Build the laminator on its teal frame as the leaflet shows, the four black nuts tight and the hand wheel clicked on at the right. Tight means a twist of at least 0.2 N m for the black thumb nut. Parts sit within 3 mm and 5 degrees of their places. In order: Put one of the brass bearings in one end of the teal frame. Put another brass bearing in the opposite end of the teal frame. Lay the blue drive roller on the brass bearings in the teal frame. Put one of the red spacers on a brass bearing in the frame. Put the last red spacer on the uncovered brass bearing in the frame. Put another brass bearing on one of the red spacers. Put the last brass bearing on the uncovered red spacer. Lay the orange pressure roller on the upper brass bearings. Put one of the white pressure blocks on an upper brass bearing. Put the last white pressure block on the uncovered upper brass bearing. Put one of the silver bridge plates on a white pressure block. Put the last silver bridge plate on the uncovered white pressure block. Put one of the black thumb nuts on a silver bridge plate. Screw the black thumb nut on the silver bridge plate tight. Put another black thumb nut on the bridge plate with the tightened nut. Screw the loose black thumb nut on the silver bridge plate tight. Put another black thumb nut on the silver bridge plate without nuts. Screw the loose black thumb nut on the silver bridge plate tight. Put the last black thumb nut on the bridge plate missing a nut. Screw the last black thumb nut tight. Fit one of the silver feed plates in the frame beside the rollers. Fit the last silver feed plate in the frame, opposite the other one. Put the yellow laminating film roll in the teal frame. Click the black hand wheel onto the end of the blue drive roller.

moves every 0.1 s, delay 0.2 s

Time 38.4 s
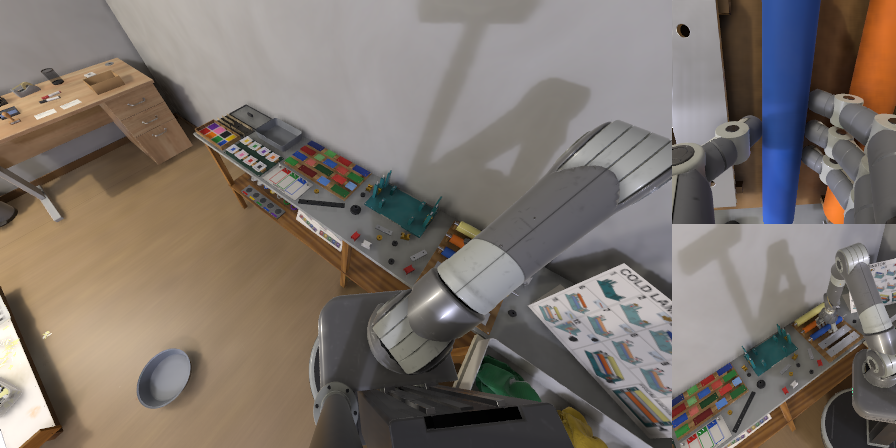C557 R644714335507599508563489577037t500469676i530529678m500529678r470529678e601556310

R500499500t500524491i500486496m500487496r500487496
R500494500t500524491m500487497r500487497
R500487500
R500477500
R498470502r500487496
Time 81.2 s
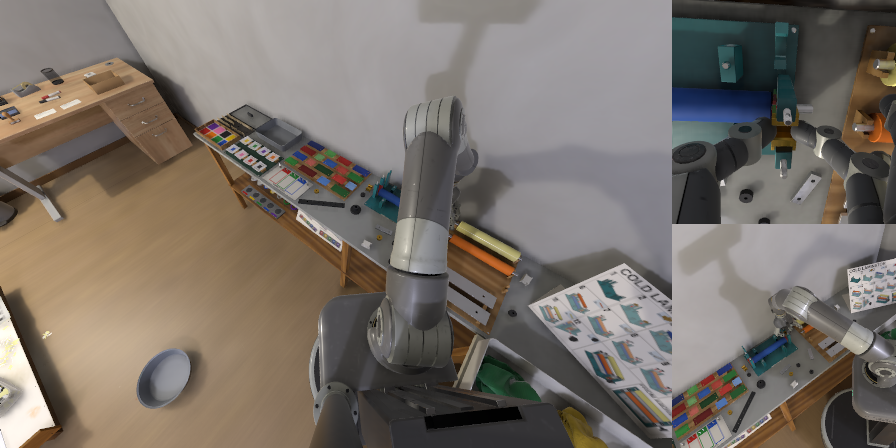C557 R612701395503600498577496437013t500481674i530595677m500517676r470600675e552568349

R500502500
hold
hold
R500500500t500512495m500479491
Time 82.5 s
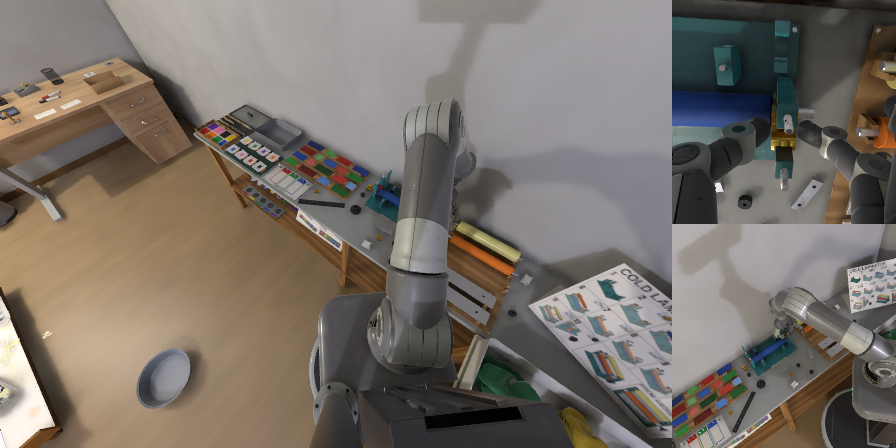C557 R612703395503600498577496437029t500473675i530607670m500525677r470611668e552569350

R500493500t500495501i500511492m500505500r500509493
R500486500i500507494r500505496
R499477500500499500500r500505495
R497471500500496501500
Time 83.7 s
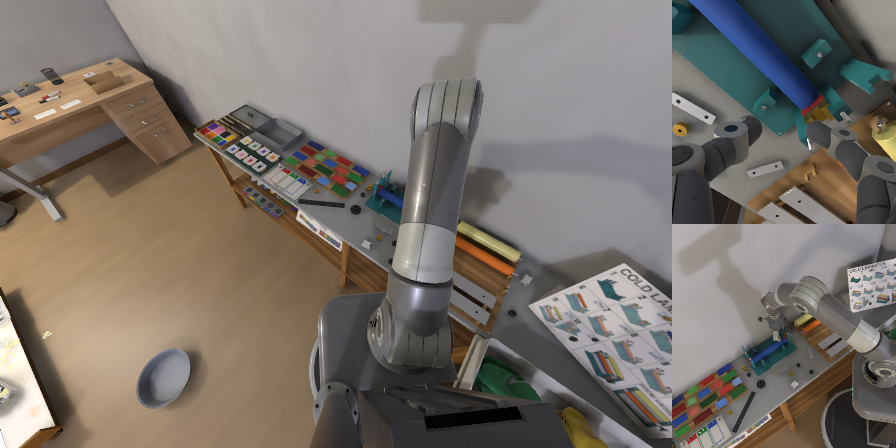C557 R596687399502600499597498522041t500467676i530625657m500532678r470618663e550554339

R473499507499459501500
R474499507499459501500r500505496
R474499506499459501500
R473499507499459501500r500506495
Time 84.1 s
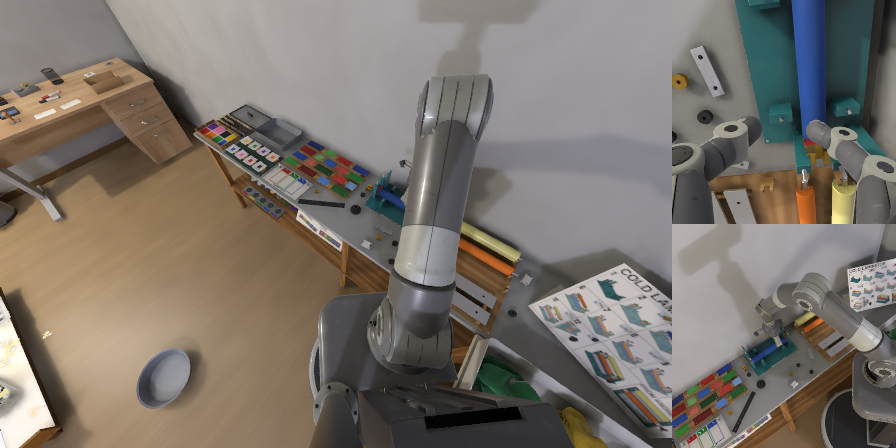C557 R584686403502600499564500577041t500467676i530625657m500532678r470616664e551551337

R474500508499459501500r500505496
R476499509499459501500r500504496
R478499512500459501500
R480499516500458501500
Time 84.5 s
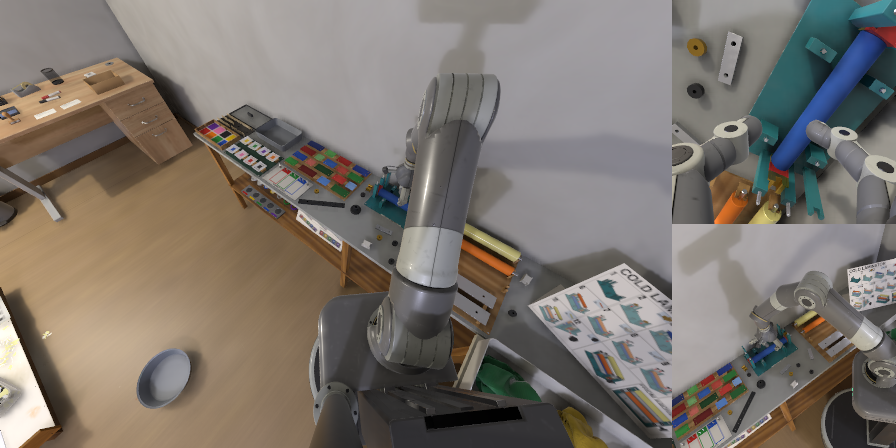C557 R572686406502600498505501600041t500467676i530625657m500532678r470623659e552551336

R484500519499458501500
R486500522499459501500
R488499524500459501500
R488499525500459501500
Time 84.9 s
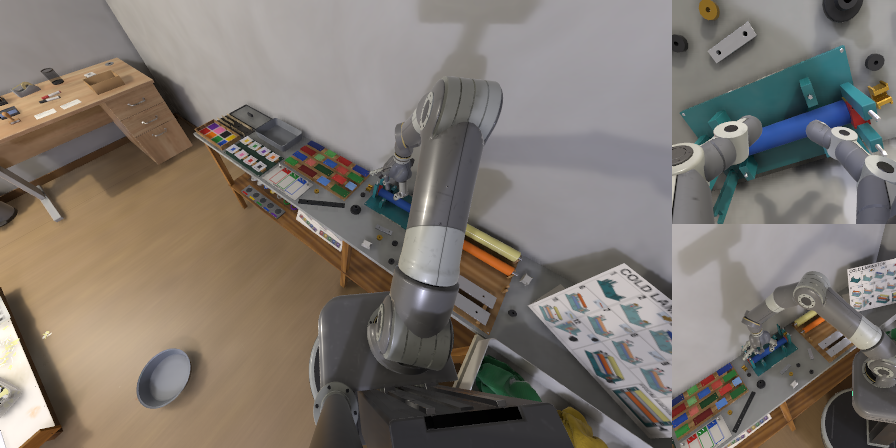C557 R565686415502600498443502582041t500467676i530625657m500532678r470624657e555555339

R489499525500459501500
R488500526500458501500
R488500526500459501500
R489500525501459501500
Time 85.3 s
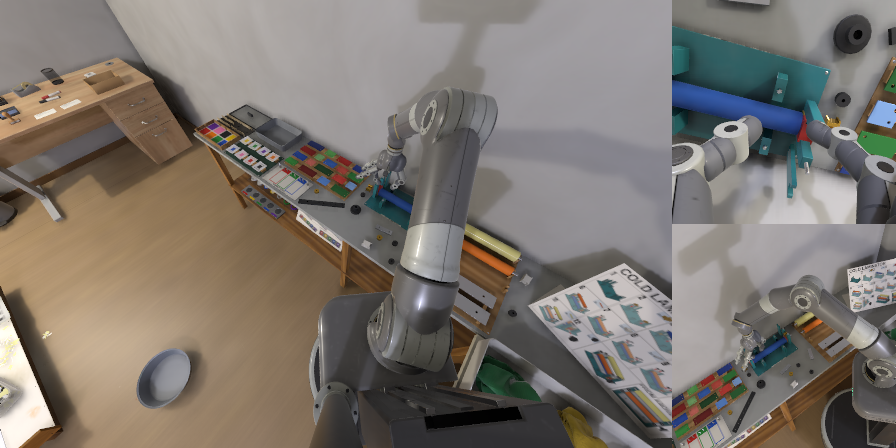C557 R559685426501600499405501531041t500467676i530625657m500532678r470624657e558562344

R489499525501459500500
R488499525501459500500
R487500526500458501500
R488503526500459501500
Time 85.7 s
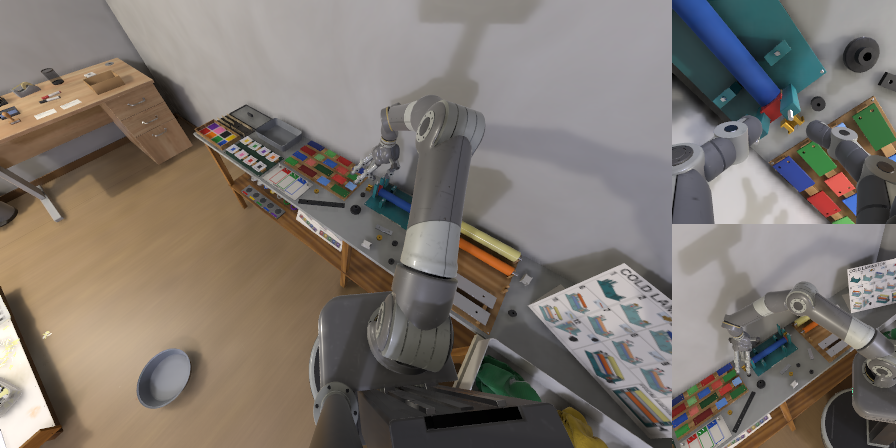C557 R555685438501600499405501468041t500467676i530625657m500532678r470624657e559572350

R489513525501461500500
R491523521501465500500
R494531513501478500500
R498533505501492500500
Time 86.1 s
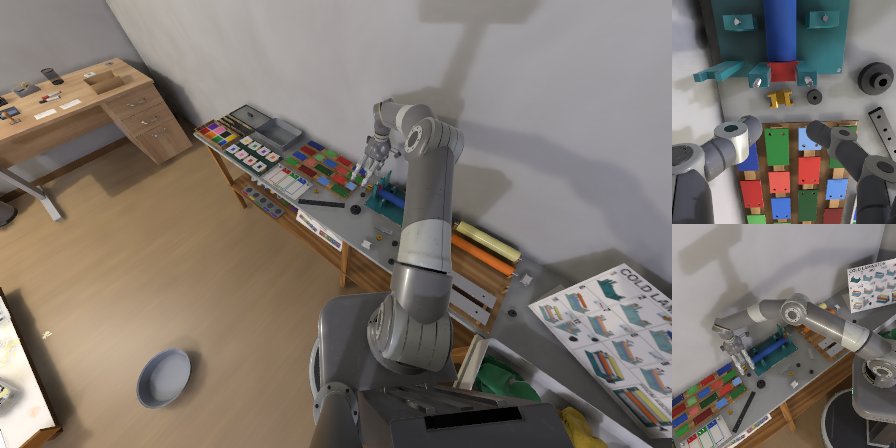C557 R550690448500600499440499420041t500467676i530625657m500532678r470624657e557587357

R500527501
R500519500
R500510500
hold
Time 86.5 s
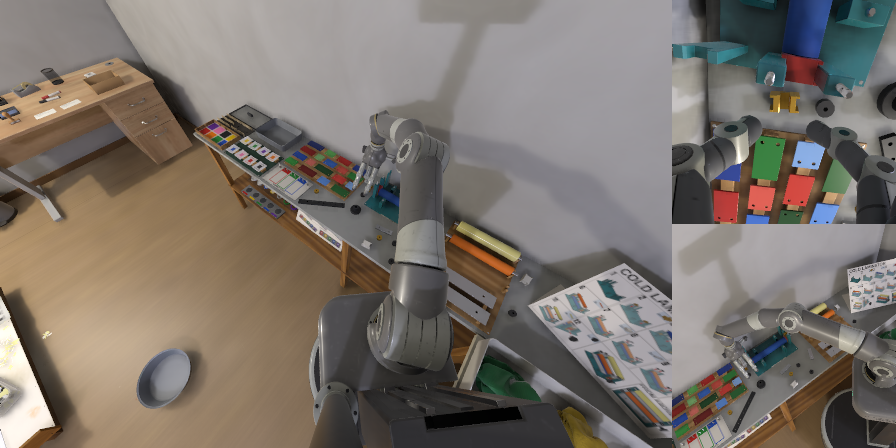C557 R549702450500600500446500416041t500467676i530625657m500532678r470624657e557595359

hold
hold
hold
R500509500
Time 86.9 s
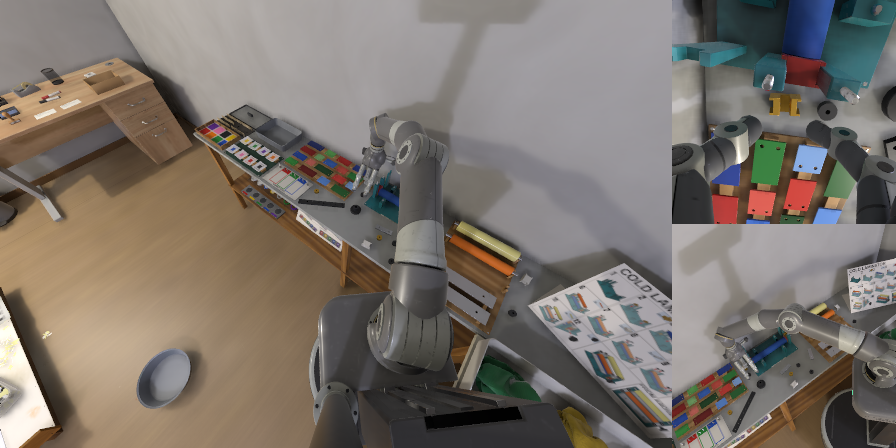C557 R549703450500600500446500416041t500467676i530625657m500532678r470624657e557595359

R500517500
R500523500
R500524500
R500521499
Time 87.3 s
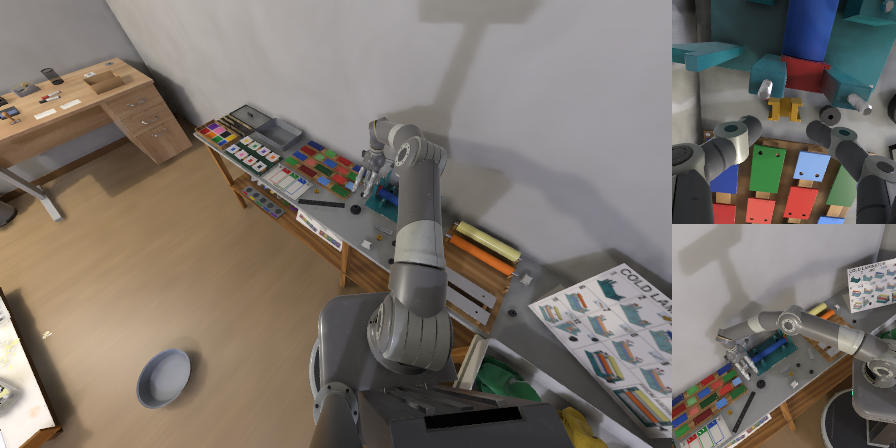C557 R549710450500600500446500416041t500467676i530625657m500532678r470624657e557600360

R500517500
R500511500
R500508500
hold
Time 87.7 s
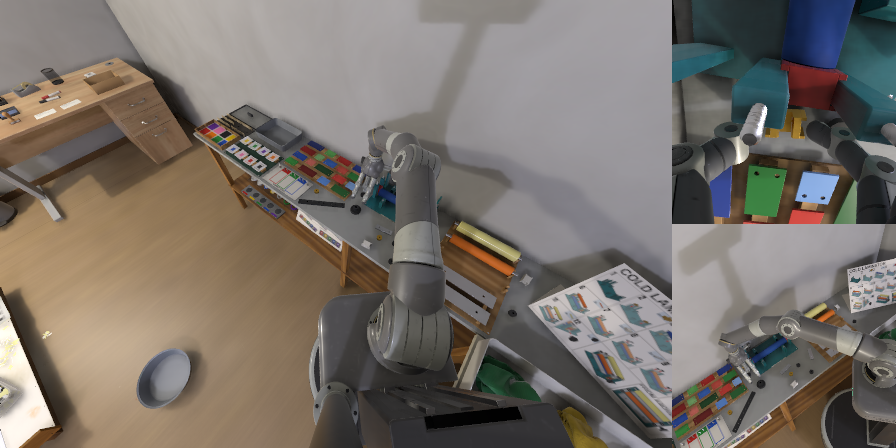C557 R549717449500600500446500416041t500467676i530625657m500532678r470624657e556605361

hold
hold
Rt500505500m500495500
hold
Rt500505500
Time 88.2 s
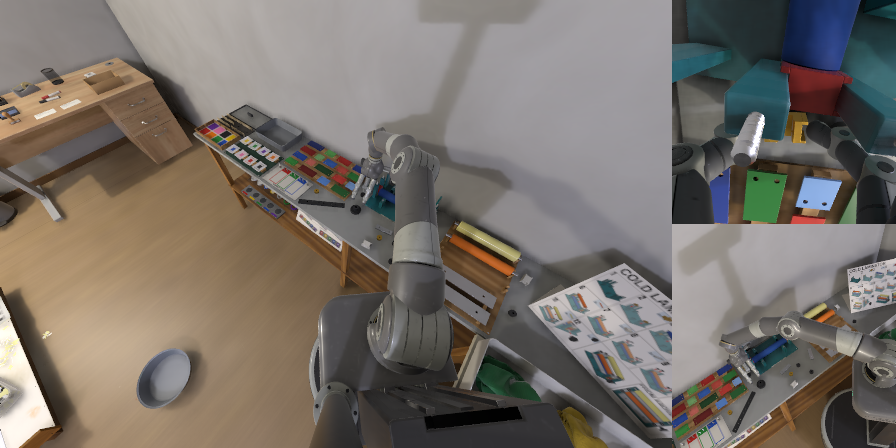C557 R549718450500600500446500416041t500467676i530625657m500532678r470624657e556606361

Rt500505500m500496500
Rt500504500m500495500
Rt500503499m500496499
Rt500508497i500496503m500487496r500495505
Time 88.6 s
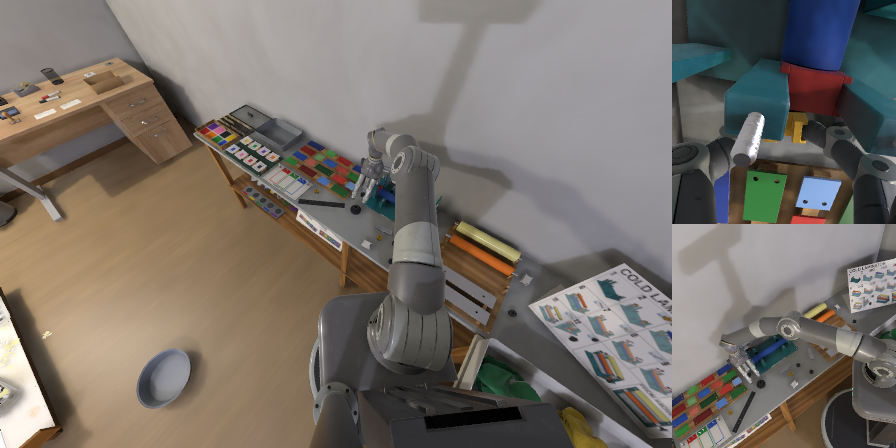C557 R549718450500600500446500416030t500473676i530625657m500527678r470624657e556606361

Rt500509497i500493506m500486495r500493506
R500498500t500509497i500493506m500487496r500493506
R500493500t500508498i500492506m500489497r500492506
R499488499i500492506r500492506
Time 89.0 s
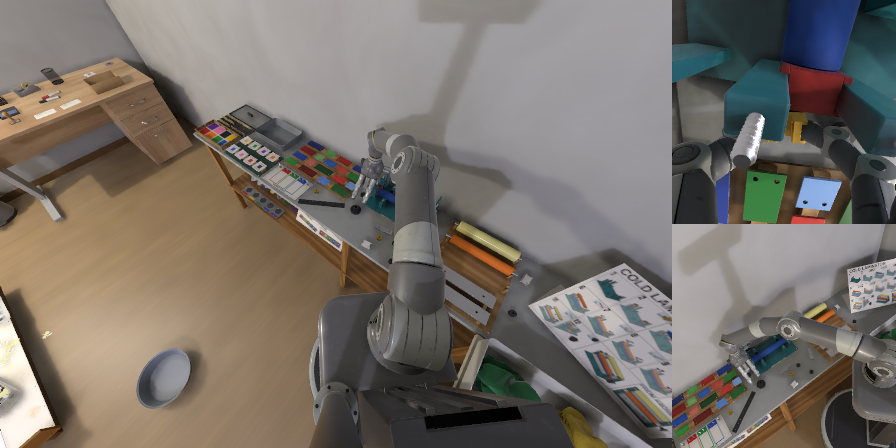C557 R549718450500600500446500416027t500474675i530619662m500524677r470618662e556606361

R498484497t500507498i500492506r500492506
R494483492i500492505r500492505
R488486484t500508498i500492505m500487496r500492505
R482490477t500509497i500493504m500485495r500494504
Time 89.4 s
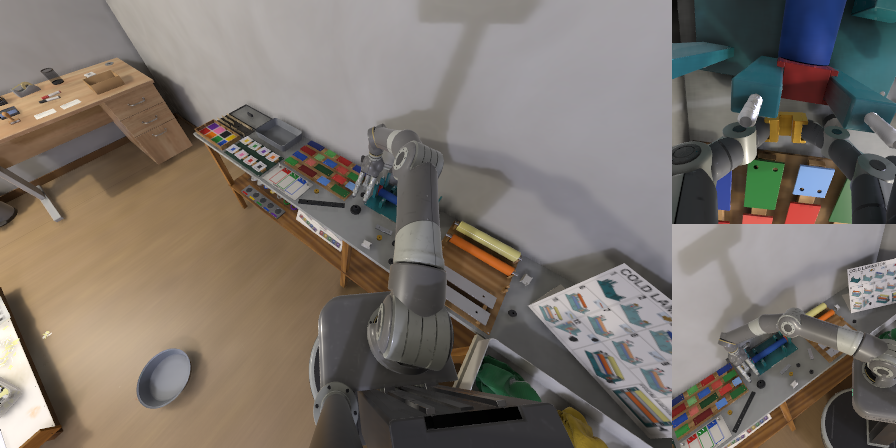C557 R548712448500600500446500416027t500475675i530609669m500525678r470609669e557599360

R478494472t500510497i500493504m500484495r500494503
R475496468t500511496m500483494r500496502
R472497464t500512496i500496502m500481493
R470497462i500497501m500482494r500497501
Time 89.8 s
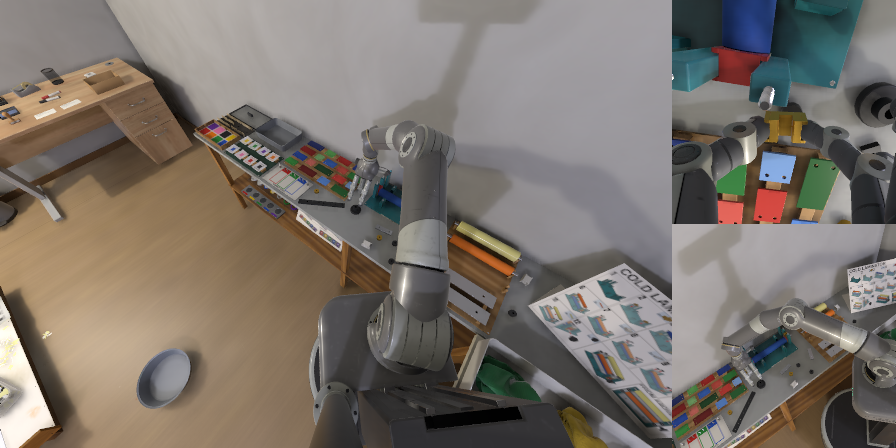C557 R539709436500600501446501416026t500475676i530601674m500524678r470601674e556584356

R469497462
R470498463t500511497i500497501m500483494r500497501
R472499464i500497501r500496501
R474500466t500510497r500497501
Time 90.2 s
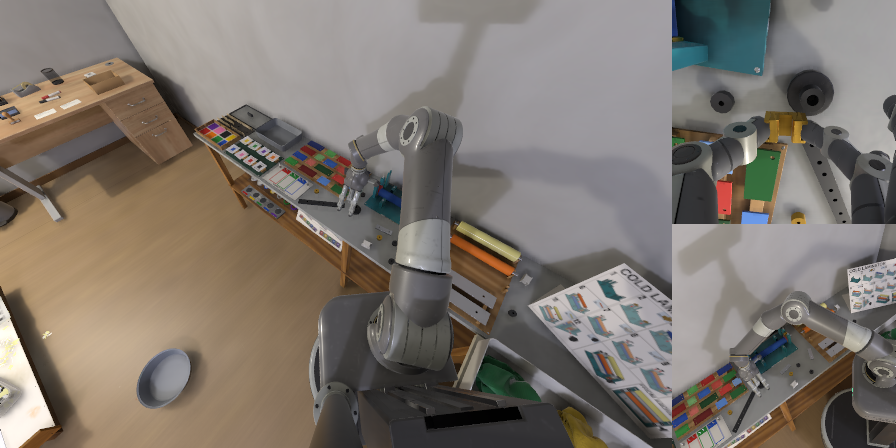C557 R525708420500600501446501416026t500475675i530597675m500524678r470597675e552572352

R476503470m500484495
R482508477m500485495
R488513484t500509497
R493516491m500486495
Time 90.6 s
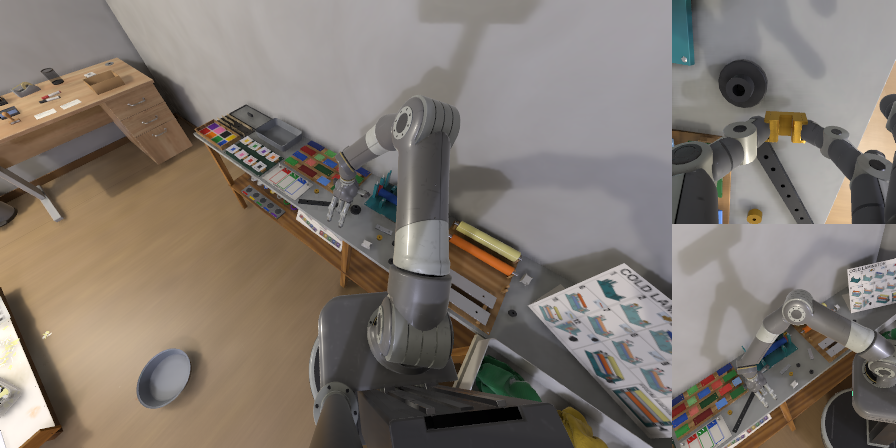C557 R514710407500600501446501416026t500475676i530595676m500524678r470595676e546567349

R497516496
R500513499
R500508500
R500503501
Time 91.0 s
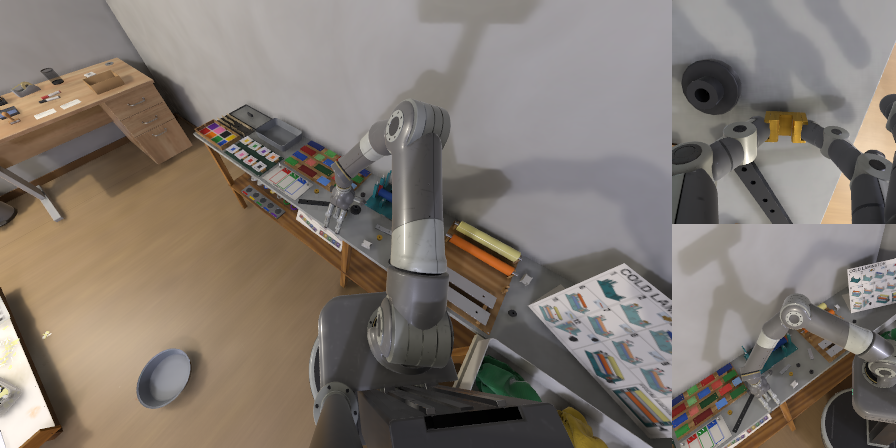C557 R513717404500600500446500416026t500475676i530595676m500524678r470595676e544570351

R500501500
hold
hold
hold
R500500500t500504499m500493498
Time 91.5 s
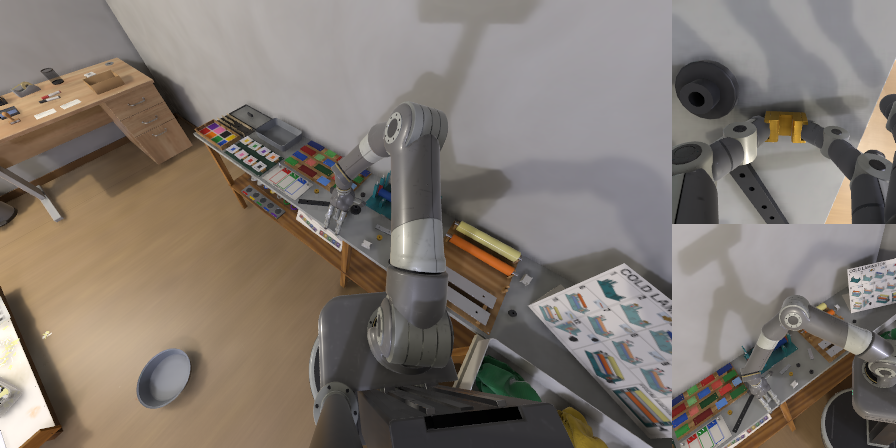C557 R513718404500600500446500416026t500475676i530595676m500524678r470595676e544571352

R500501500t500499500m500499500
Rt500498500m500501500
Rt500497500m500503500
Rt500497500m500504500
Rt500491500i500509496m500508500r500509496
Rt500491500i500517491m500507500r500519490
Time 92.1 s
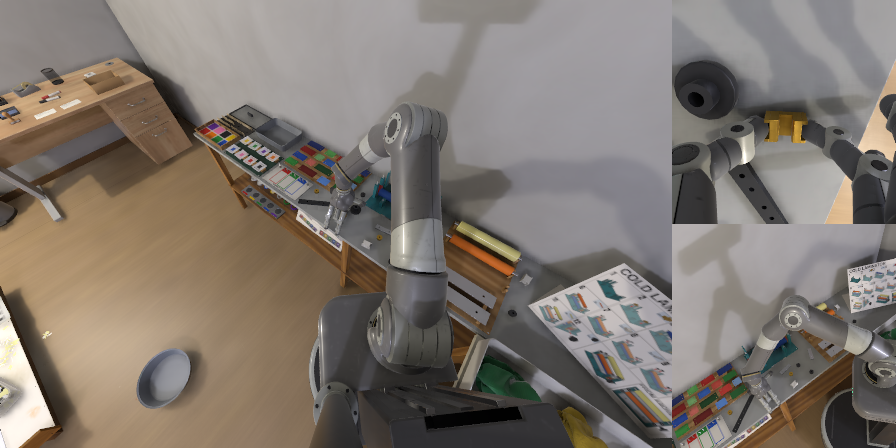C557 R512718404500600500446500416032t500472676i530595676m500528678r470595676e544571352

Ri500517490r500520488
Ri500516489r500516489
R500496500t500503499i500515489m500496499r500513490
R500491500t500510498i500507495m500487497r500505496
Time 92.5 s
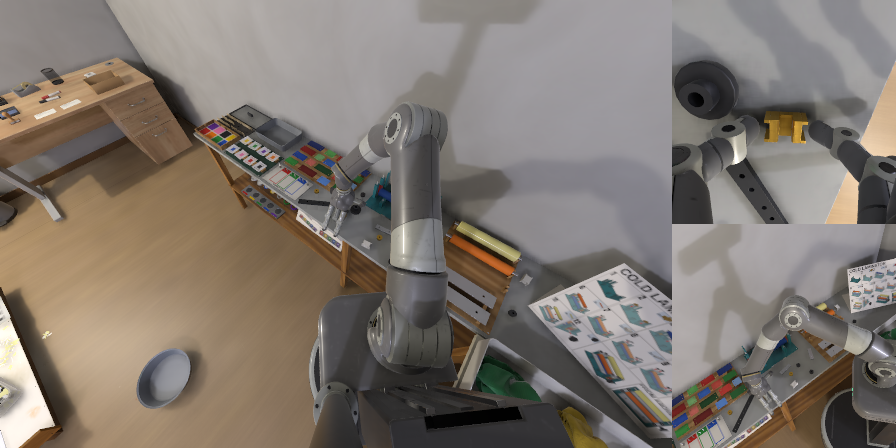C557 R512718404500600500446500416047t500464676i530613666m500534678r470615664e544571352

R500487500500506500500t500502500i500506495m500497500r500505496
R500485500500516500500t500509498i500499500m500488497r500498501
R500485500500525500500t500498501i500504497m500504502r500503498
R500486499500531500500
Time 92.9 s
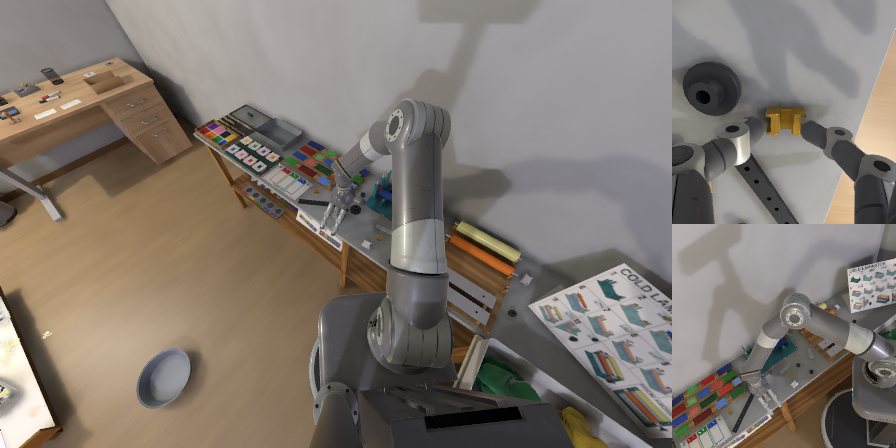C557 R512713404500600500436500423033t500469675i530622660m500526677r470622659e543568350

R500487499500535500500m500507502
R500487500500537500500
R499488500500538500500
R500488500499538500500
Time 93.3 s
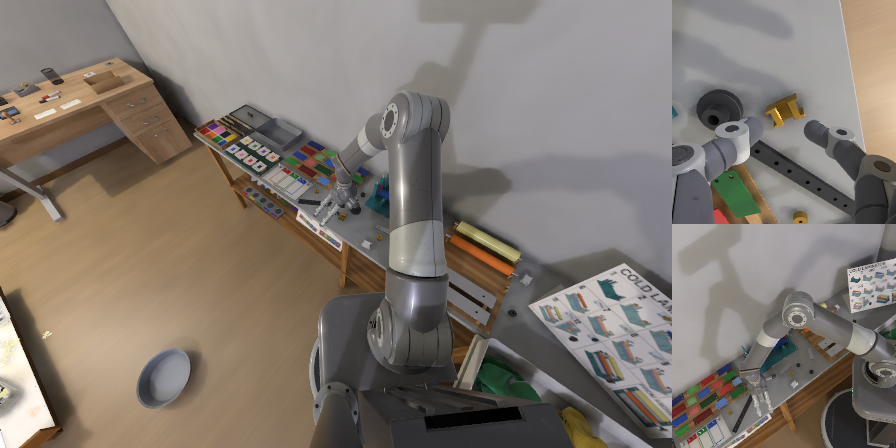C557 R512707404500600501406500466039t500468676i530623658m500530678r470624657e539562346

R500488499499538500500
R500488500500537500500
R500491500500534499500
R500495499500529499500
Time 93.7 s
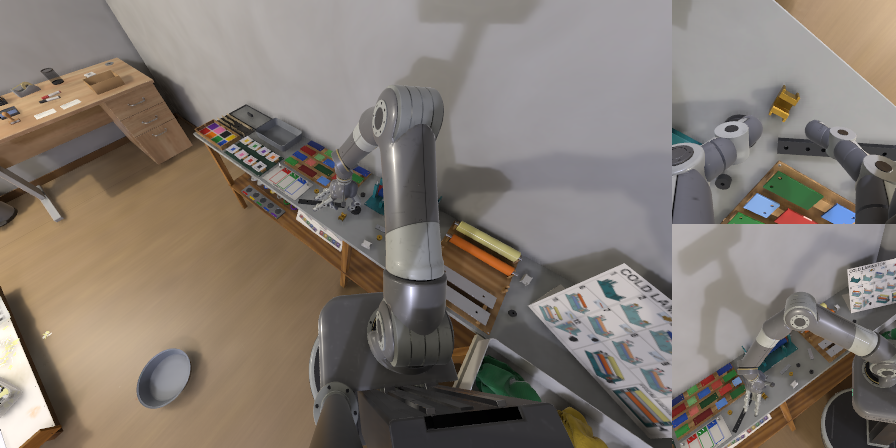C557 R512702404500600500403500524040t500468676i530624658m500531678r470624657e533558343

R499501500500520500500
R500509500500510500500
R501510500500504500500
R500505500
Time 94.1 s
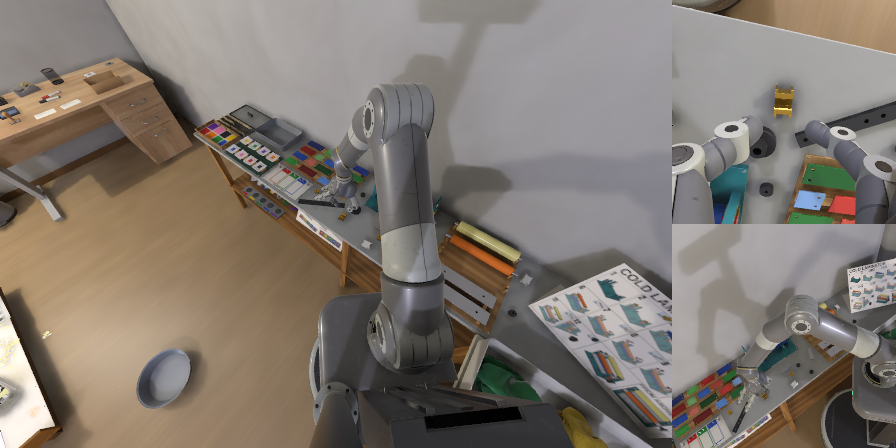C557 R512702404501600500416500554040t500468676i530624658m500531678r470624657e529558343

hold
hold
hold
R500508500
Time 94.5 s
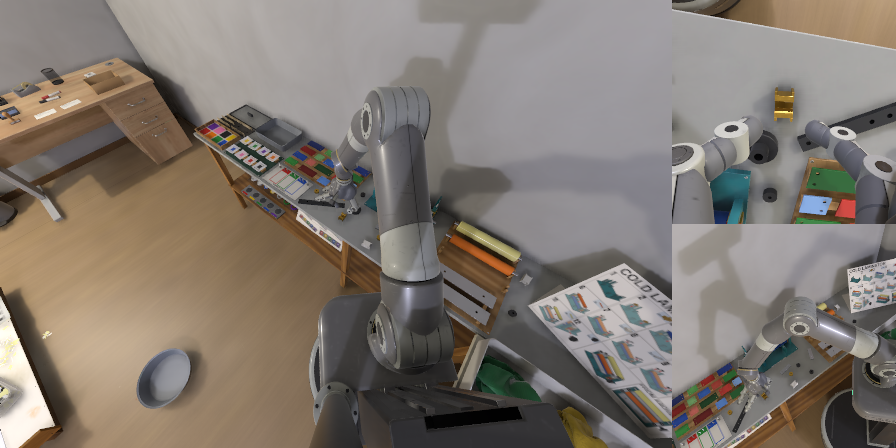C557 R512704404500600500416500555040t500468676i530624658m500531678r470624657e529558343

R500517500
R500523500
R500524501
R500521500
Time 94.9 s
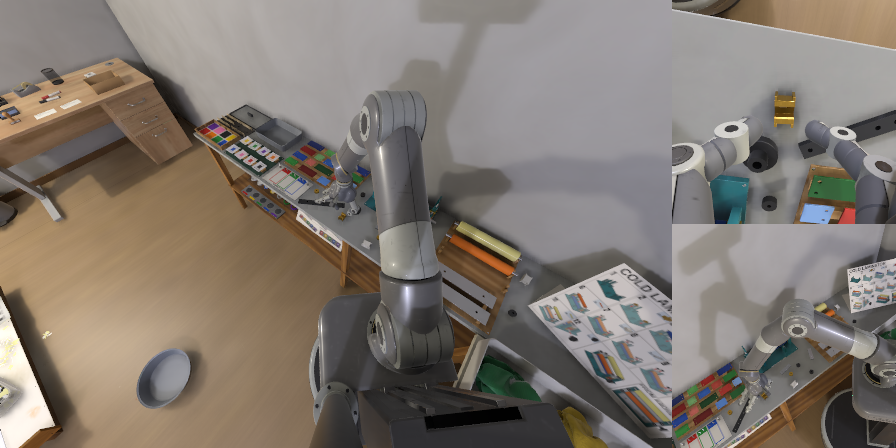C557 R512710404500600500416500555040t500468676i530624658m500531678r470624657e529563346

R500517499
R500511499
R500507500
R500503501
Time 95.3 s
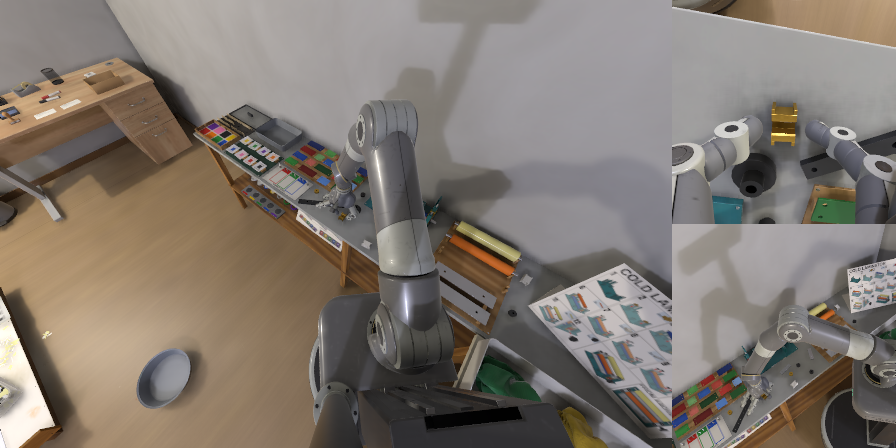C557 R512718404500600500416500555040t500468676i530624658m500531678r470624657e528568349

hold
hold
Rt500504500i500501499m500495500
Rt500512500m500488500
Rt500512500m500488500
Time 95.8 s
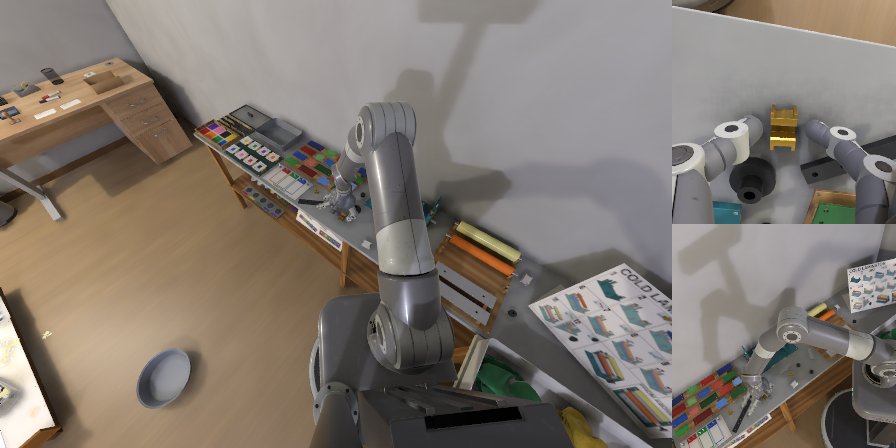C557 R512719404500600500416500555038t500468676i530624658m500530678r470624657e528568350

Rt500503499m500495498
Rt500511496i500499501m500483494r500495504
Rt500518493i500495504m500473488r500493506
R500499500t500523490i500491507m500467484r500492506
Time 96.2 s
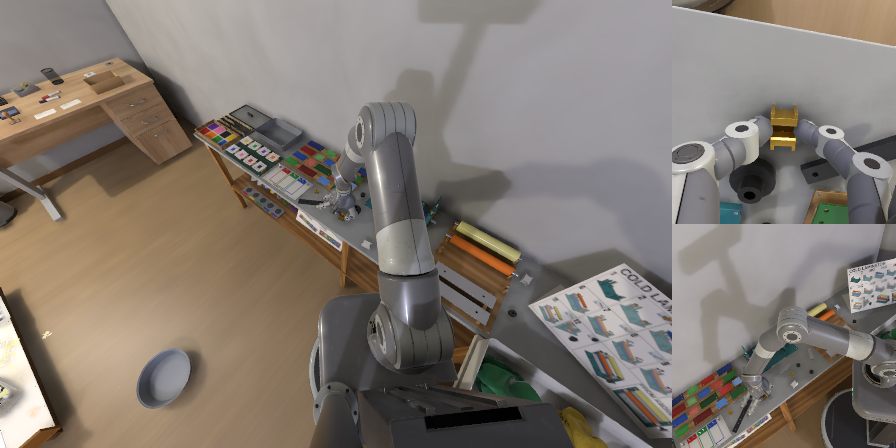C557 R512719404500600500416500555017t500477675i530623659m500518677r470623658e528568350

R500493500t500523490i500492507m500468484r500492506
R501486500t500521491i500492506m500470485r500492506
R505479503t500520492i500492505m500471486r500492505
R510474507t500519492i500495503m500472486r500492505
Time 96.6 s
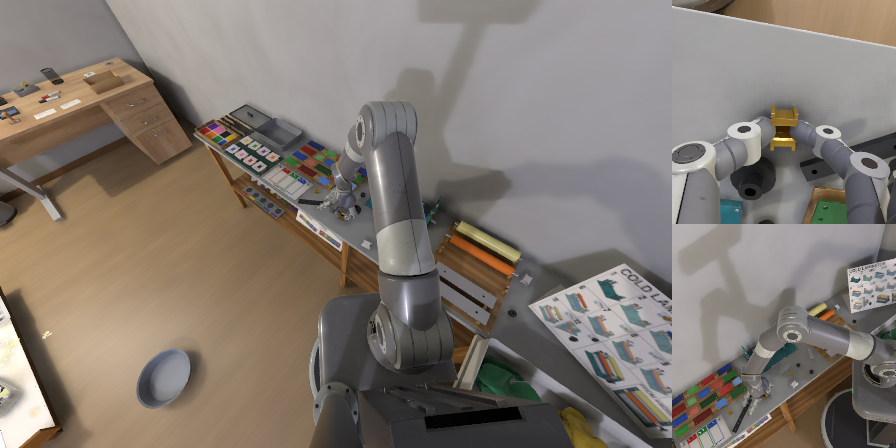C557 R512716404500600500416500555013t500480675i530614666m500516676r470613666e528566348

R519472515499501500500t500518493m500473487r500492505
R527473521499502500500t500517493i500504498r500492505
R531474525500503500500m500474488r500492505
R532476526m500475488r500494503
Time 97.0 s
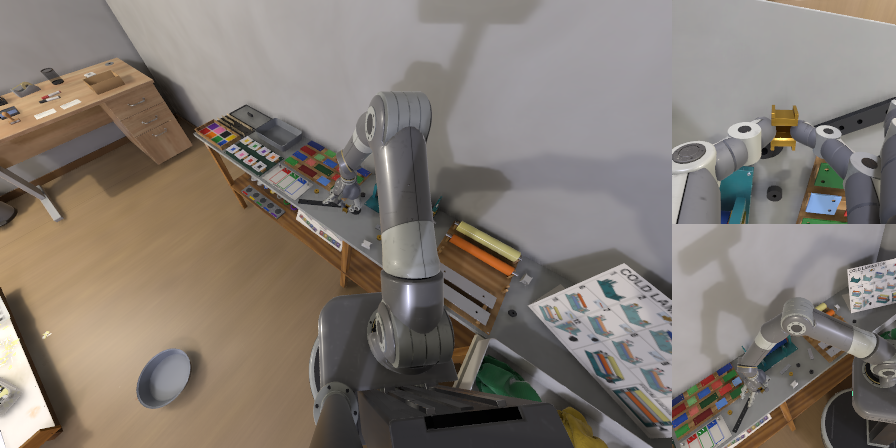C557 R520704410501600500417500556013t500480675i530604673m500516677r470603672e534561346

R533477526500502500500
R533477526499503500500t500516494i500499500m500475489r500498501
R533477526500503500500r500497501
R533478526500502500500i500497501
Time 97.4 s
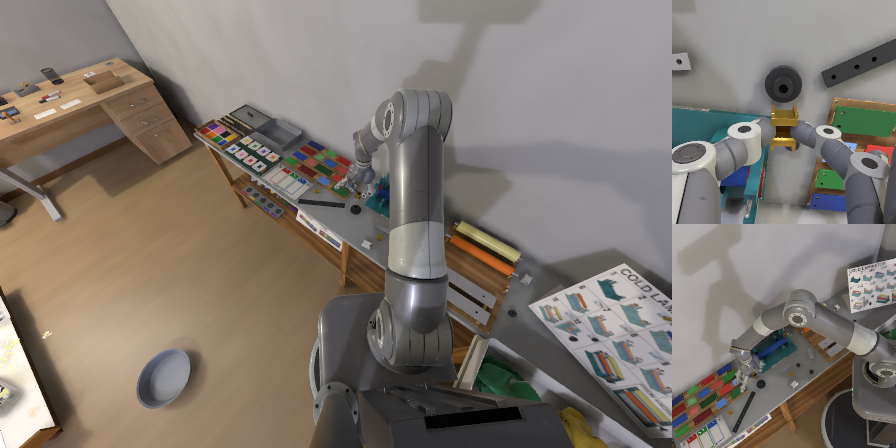C557 R535693421500600500419500559013t500480675i530607671m500516677r470597675e542561346

R533478526500502500500i500495503m500476489
R533480527500503500500t500515494i500494503
R532488526i500494503m500477490
R529498523500502500500
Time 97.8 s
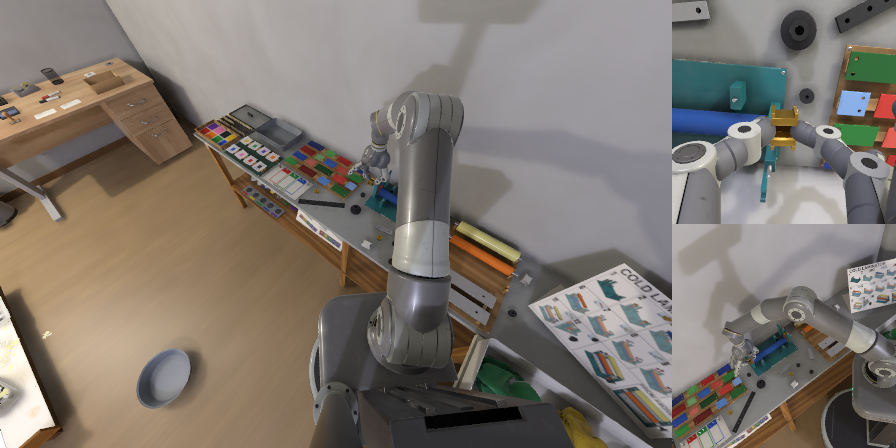C557 R550684433500600499422500562013t500480675i530602673m500516677r470594676e548565348

R518511514t500514494i500496502m500478490
R507521505
R500520501i500497501
R500513500
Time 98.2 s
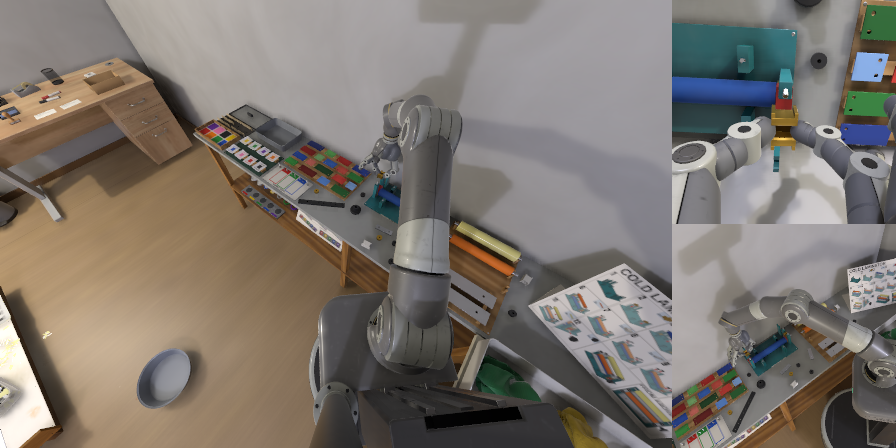C557 R558688439500600499423501563013t500480675i530597676m500516677r470594676e552574352

R500506500
R500502500
R499500500501500500500
hold
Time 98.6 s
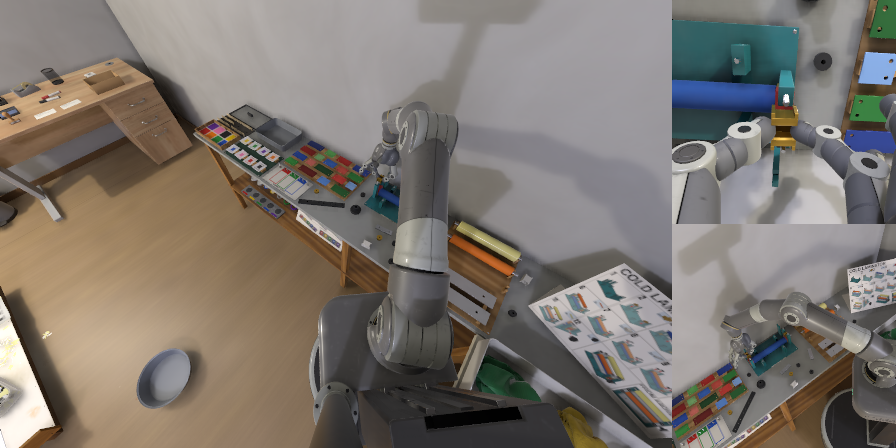C557 R558692440500600499423500563013t500480675i530595676m500516677r470594676e552576353

hold
R501500500501500502500
R502502500502500504500
R502504500501500503500
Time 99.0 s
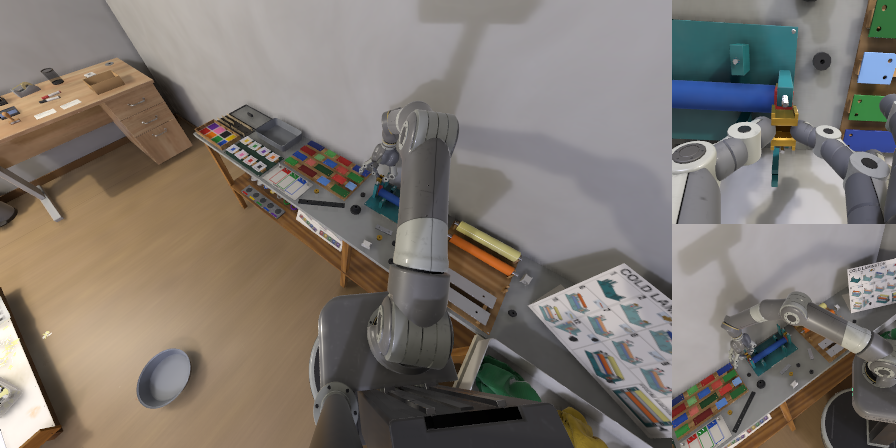C557 R558692440499600500423499564013t500480675i530595676m500516677r470594676e553575353

R500505500
R499506500
R500507500
R501507500
